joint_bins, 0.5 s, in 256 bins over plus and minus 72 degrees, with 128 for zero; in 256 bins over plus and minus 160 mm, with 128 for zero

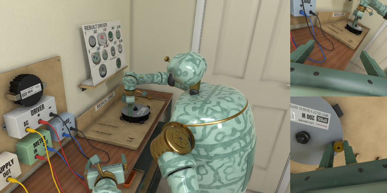R joints 103 35 -82 98 -131 119 166, 539 -154 78, 0 0 -100, -60 80 0, 23. L joints -40 34 61 144 -69 66 -71, 329 301 147, 63 -75 -19, -75 -65 10, 110. Torso joints 203. Base. Camera -96 767 677, 46 -79 -40, -86 -51 3

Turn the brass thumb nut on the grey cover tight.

132 128 122 128 134 122 91 89 128 128 128 128 128 128 128 255 128 128 128 128
